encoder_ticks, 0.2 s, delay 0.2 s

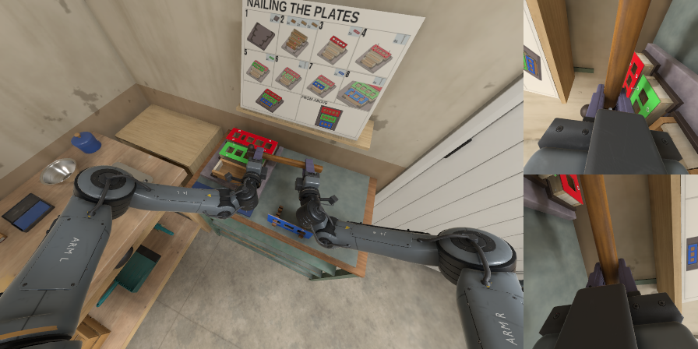R joints 73 29 -122 97 59 -63 -24, 638 -109 163, 99 2 -14, 14 -5 99, 28. L joints 80 25 -126 93 42 -64 -9, 665 80 169, 99 -5 -15, -15 5 -99, 25. Torso joints 390. Base. Head 8 58. Camera 226 10 728, 52 7 -85, 14 -99 0
2879,2379,662,3148,2720,1336,1780,28,2963,2330,616,3106,2529,1315,1942,25,390,0,0,2048,2139,2707

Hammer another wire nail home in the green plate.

2880,2393,686,3151,2695,1348,1810,0,2979,2342,640,3119,2493,1312,1929,0,390,0,0,2048,2138,2708
